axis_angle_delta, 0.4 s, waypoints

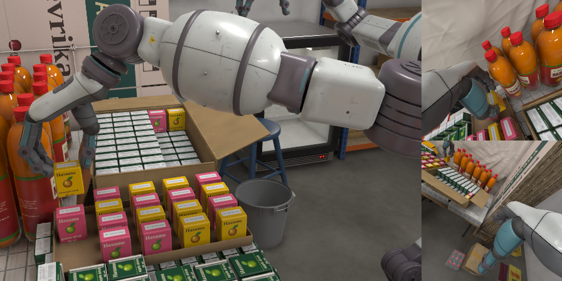R 452 -560 426, 0 0 -100, 100 0 0, 119, tips 21 -14 152, 30 130 154, 6 130 155. L 1059 38 269, 3 0 -100, -100 -4 -3, 42, tips 21 -23 153, 34 -86 154, 9 -86 155. Base. Camera 992 775 622, -24 -88 -41, -96 26 0

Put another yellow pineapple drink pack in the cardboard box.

right position: 0.0 0.1 0.1; thumb: 0.0 0.0 0.0
left position: -8.6 -2.4 1.9; rotation: -0.05 0.09 -0.99 0.4; gripper: 2.7; thumb: 0.0 -1.0 -0.2; index: 0.0 0.5 -0.1; middle: 0.0 0.5 -0.1
base: 0.0 0.0 0.0
